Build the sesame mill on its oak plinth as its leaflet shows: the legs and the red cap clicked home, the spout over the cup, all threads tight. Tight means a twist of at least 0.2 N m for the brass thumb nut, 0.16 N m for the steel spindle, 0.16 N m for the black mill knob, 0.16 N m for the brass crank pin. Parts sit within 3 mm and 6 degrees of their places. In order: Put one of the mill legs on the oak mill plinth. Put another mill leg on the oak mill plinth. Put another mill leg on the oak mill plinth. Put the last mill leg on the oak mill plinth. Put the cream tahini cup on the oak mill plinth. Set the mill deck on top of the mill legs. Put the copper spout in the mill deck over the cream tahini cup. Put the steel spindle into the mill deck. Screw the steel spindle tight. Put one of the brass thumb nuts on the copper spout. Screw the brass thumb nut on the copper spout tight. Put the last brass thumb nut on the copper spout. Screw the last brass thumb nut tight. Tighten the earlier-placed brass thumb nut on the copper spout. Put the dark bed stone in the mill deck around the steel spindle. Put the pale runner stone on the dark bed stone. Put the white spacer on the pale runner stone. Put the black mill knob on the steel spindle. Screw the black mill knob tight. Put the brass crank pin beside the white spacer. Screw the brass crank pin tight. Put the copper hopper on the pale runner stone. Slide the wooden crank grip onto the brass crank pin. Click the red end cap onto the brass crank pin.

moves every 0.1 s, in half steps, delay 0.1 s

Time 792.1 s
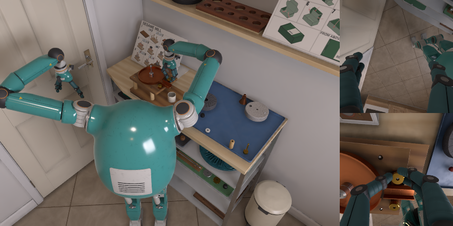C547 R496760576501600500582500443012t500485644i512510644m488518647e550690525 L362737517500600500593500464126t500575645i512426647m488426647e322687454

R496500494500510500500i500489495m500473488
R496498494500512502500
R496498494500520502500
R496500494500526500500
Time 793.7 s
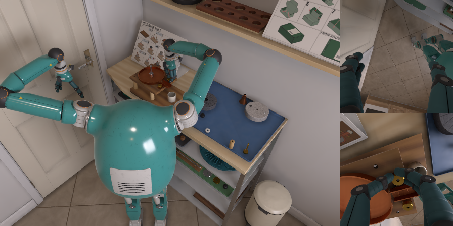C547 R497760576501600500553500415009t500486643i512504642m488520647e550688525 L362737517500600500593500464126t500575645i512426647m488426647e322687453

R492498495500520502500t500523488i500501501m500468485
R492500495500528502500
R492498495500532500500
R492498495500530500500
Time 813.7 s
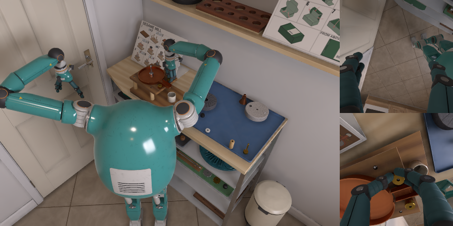C547 R497760576500600500546500411008t500486644i512503643m488520647e550689525 L362737517500600500593500464126t500575645i512426647m488426647e322687454

R492498495500532500500
R490500495500526502500i500501500m500467484
hold
hold
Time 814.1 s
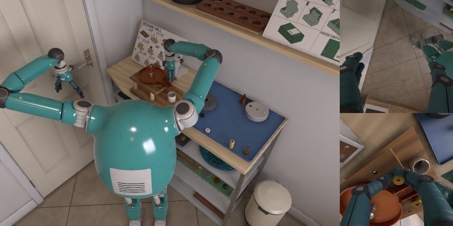C547 R497760576500600500527500404008t500487643i512502643m488521647e550689525 L362737517500600500593500464126t500575645i512426647m488426647e322687454

Ri500503501m500466483
hold
R498500498500500500500
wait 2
Ri500504502m500465482
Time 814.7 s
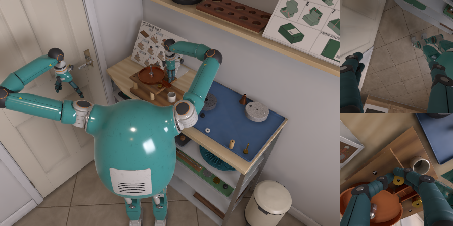C547 R497760576500600500528500404008t500487643i512503643m488521647e550689525 L362737516500600500593500464126t500575645i512426647m488426647e322687453

R500500500500500500500
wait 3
R494500496500492500500t500517492i500503501m500474489
R488500495500480502500t500505498i500501500m500492498
R488498495500466502500t500499500m500501500
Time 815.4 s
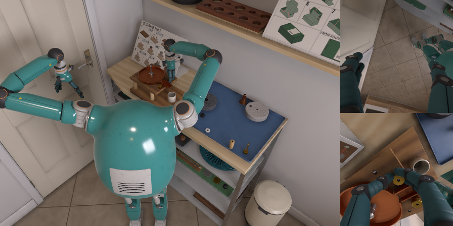C547 R497760576501600500530500405008t500487643i512503643m488521647e550689525 L362737516500600500593500464126t500575645i512426647m488426647e322687453

R488498493500454500500t500498500i500502500m500502500
R488500493502442500500t500497500i500504500m500503500
R490500493500438500500t500496500i500506501m500504500
R491498491500448500500t500493501i500516502
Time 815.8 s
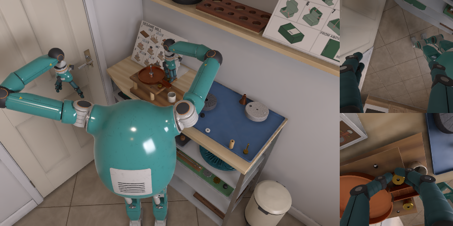C547 R496760576501600501558500419014t500483644i512505644m488523648e551690525 L362737517500600500593500464126t500575645i512426647m488426647e322687454

R492500493500464502500t500492501i500519502m500500499
R494500492498480502500t500496501i500520502m500497499
Ri500515501
Ri500503501
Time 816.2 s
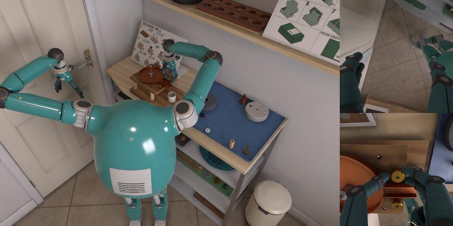C547 R495760575500600500578501438030t500476645i512523646m488525647e551692525 L362737516500600500593500464126t500575645i512426647m488426647e322687453

Ri500496501
hold
hold
R500498500t500490500i500507500m500509500
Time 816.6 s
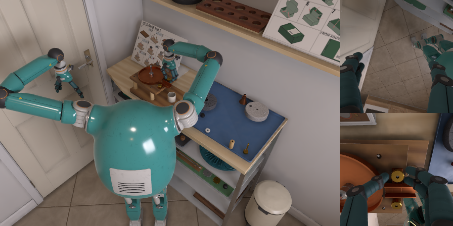C547 R495760575500600500579500438030t500477645i512525647m488523647e551692525 L362737516500600500593500464126t500575645i512426647m488426647e322687453

Rt500482500i500517500m500518500
R500496500t500474500i500525500m500525500
R498492500t500469500i500528500m500528500
R496482502t500458498i500528500m500528500
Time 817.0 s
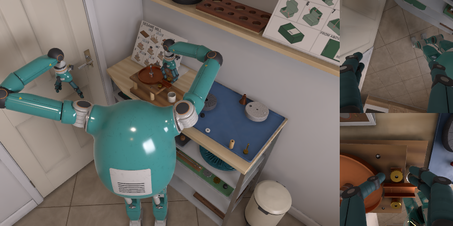C547 R496760575500600500578500438053t500467645i512537647m488537647e551692525 L362737516500600500593500464126t500575645i512426647m488426647e322687454

R494468504t500447492i500528499m500524500
R502450502504502502500t500451491i500520499
R520448493502502502500t500462490m500512499
R561466480500506500500t500499500e546480463
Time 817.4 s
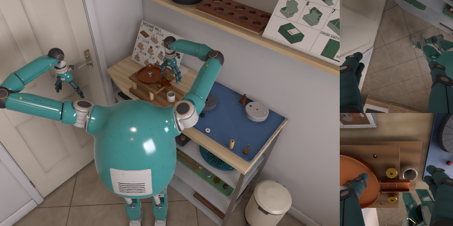C547 R497754574500600501578500438126t500422643i512571647m488568647e552689524 L362737516500600500593500464126t500575645i512426647m488426647e322687453

R590490472500510500500t500509506e563488450
R606516465498512500500t500510506
R606532465498510500500
R602546467498510498500
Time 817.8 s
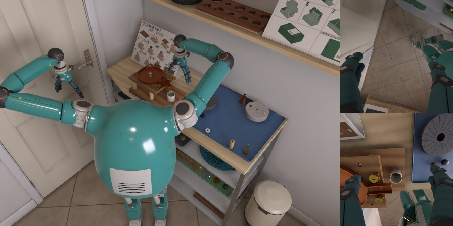C547 R514751569500600501574500433126t500421644i512574647m488574647e565687514 L362737516500600501593500464126t500575645i512426647m488426647e322687453

R598552470500510498500
R594562470500510498500t500501500
R590568470500510500500
R586568472500510500500
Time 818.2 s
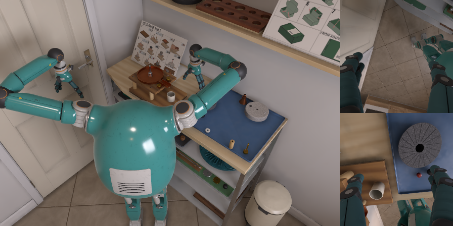C547 R535762562501600500569500428126t500424646i512574647m488574647e578692502 L362737516500600500593500464126t500575645i512426647m488426647e322687453

R581564475500508500500e529514458
R561548480498506500500
R539530487500504498500
R518514495
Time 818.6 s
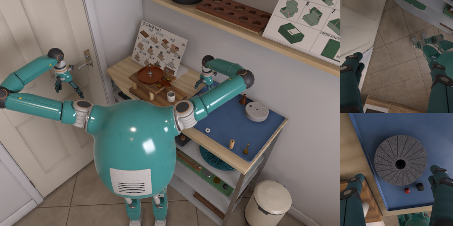C547 R551775556500600499564499423126t500425645i512574647m488574647e584696493 L362737516500600500593500464126t500575645i512426647m488426647e322687454

hold
R500500500
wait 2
R500500500t500495498i500504498m500504498
Rt500486492i500514493m500514493
Rt500478485i500523486m500523486
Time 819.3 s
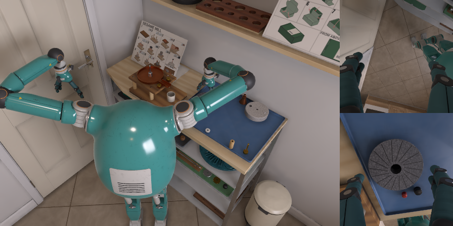C547 R554777556501600500564499423126t500424645i512575647m488575646e585696492 L362737516500600500593500464126t500575645i512426647m488426647e322687454

Rt500477482i500524484m500524484
Ri500517487
Rt500492492
Rm500504497
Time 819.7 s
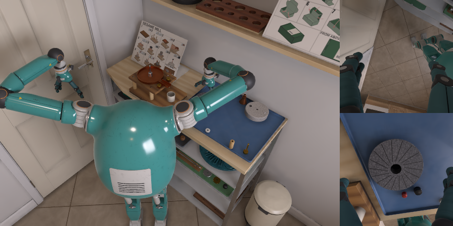C547 R554777556501600500564499423126t500401629i512599632m488599632e585696492 L362737516500600500593500464126t500575645i512426647m488426647e322687454

hold
Rt500504504i500495503m500496503
Rt500512510i500487508m500486508
Rt500512510i500487508m500487508
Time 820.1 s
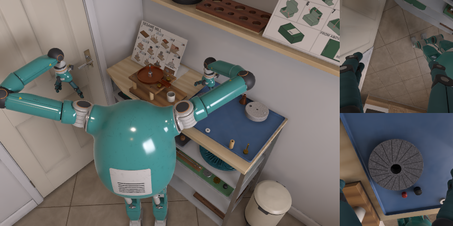C547 R554777556501600500564499423126t500400627i512599631m488600630e585696492 L362737516500600500593500464126t500575645i512426647m488426647e322687454

Rt500506505i500493505m500489507
Rt500504504i500496503m500497502
Rt500502501i500497502m500497502
Rt500510506i500490505m500491505
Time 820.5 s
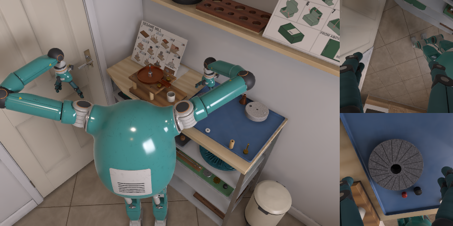C547 R554777556501600500564499423126t500409635i512590637m488588638e585696492 L362737516500600500593500464126t500575645i512426647m488426647e322687454

Rt500502501i500498501m500499500
R500502500
R500512500m500503498
R500524500
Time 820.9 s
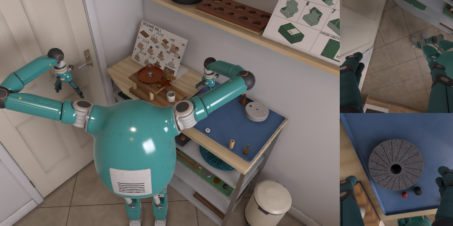C547 R554778556501600500564499423126t500413638i512586639m488586639e585696492 L362737516500600500593500464126t500575645i512426647m488426647e322687454

R500540500
R498552500
R498548500
R500532500
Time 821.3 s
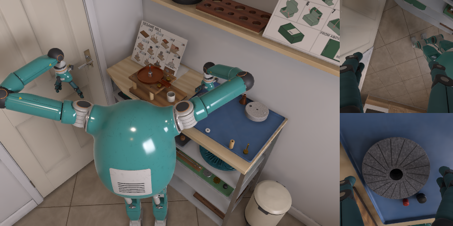C547 R553787556501600499564499423126t500412637i512587639m488587638e585699494 L362737516500600500593500464126t500575645i512426647m488426647e322687454

R500516500
hold
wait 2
Rt500504503i500496503m500496503
hold
